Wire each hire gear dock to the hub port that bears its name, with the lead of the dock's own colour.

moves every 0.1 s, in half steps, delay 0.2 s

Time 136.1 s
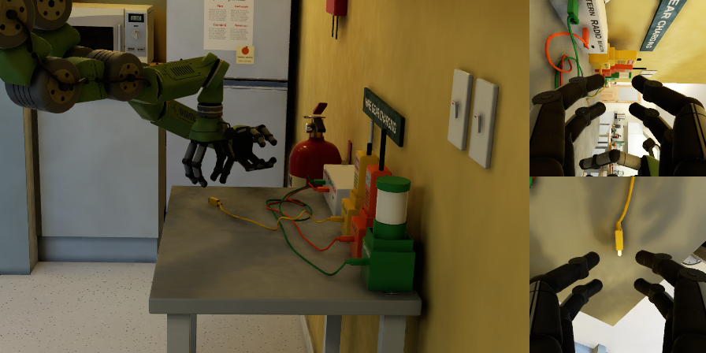C515 R471620707500600499424500435039t518473646i518528646m482527647r482473647e426552644 L506608730562500422500400500029t518522646i518478646m482478646r482522647e421566732

R496498499 Le487544488
hold
L495496494
hold
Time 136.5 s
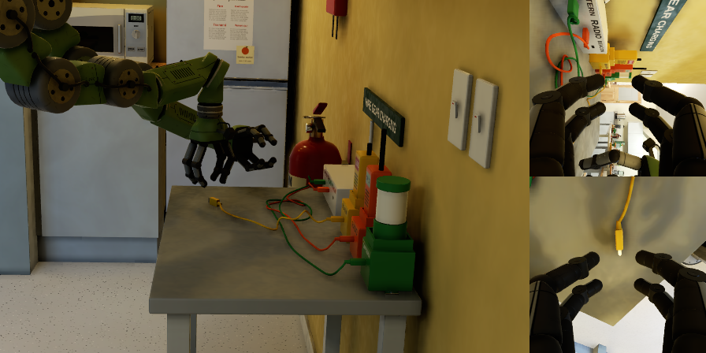C515 R471620707500600500424500435039t518473646i518528646m482527647r482473647e426555644 L506608730562500422500400500029t518522646i518478646m482478646r482522647e421567732

hold
L497496497
Le487544488
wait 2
R497504495500498500500t500504500i500495500m500495500r500506500
R498514493
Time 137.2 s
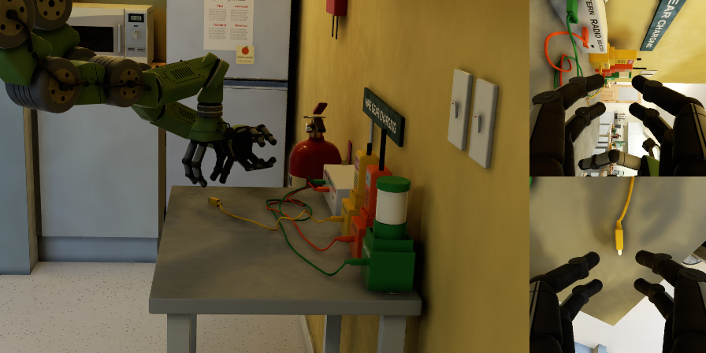C515 R471620707500600499424500435039t518473646i518528646m482527647r482473647e426555644 L505608730562500422500400500029t518522646i518478646m482478646r482522647e421567731

R496526492502498501500t500504500m500495500r500506500
R496532492503498499500t500504500i500496500m500495500r500506500
R498536493t500504500i500496500m500495500r500506500
R497534495500498500500t500504500i500496500m500495500r500506500
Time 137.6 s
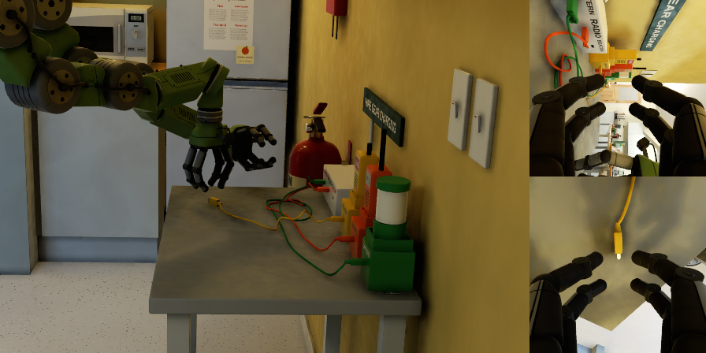C515 R471625707500600500425500434029t518478646i518522646m482522647r482480647e426558643 L505608730562500422500400500029t518522646i518478646m482478646r482522647e421567731

R497524497t500504500i500496500m500495500r500506499
R496514499t500504500i500496500m500495500r500506499
R497506497t500504500i500496500m500495500r500506500
R499502497500502500500t500504500i500496500m500495500
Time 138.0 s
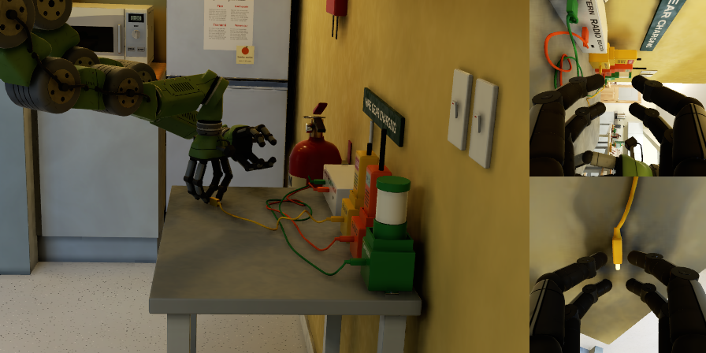C515 R471630706500600500426500433020t518482646i518518646m482517647r482486647e426559644 L505608730562500422500400500029t518522646i518478646m482478646r482522647e421567731

Rt500504500i500496500m500495500r500505500
R499498497501502498500t500504500i500496500m500495500r500505500
Rt500504500i500496500m500495500r500505500
Rt500504500i500495500m500495500
